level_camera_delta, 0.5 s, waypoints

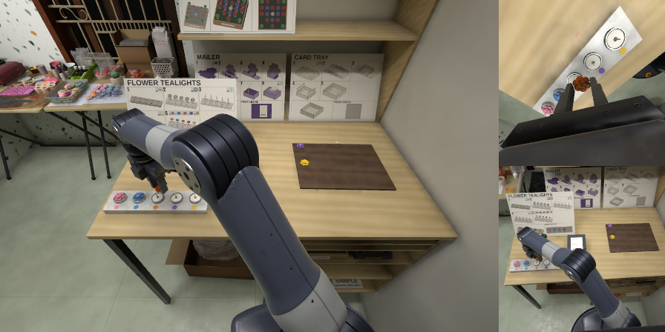R -278 540 449, 1 100 0, 86 -1 -51, 32. Base. Head -6 45. Camera 632, 0 71 71, 100 0 0

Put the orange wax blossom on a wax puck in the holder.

R480505505500499500497 B500500500
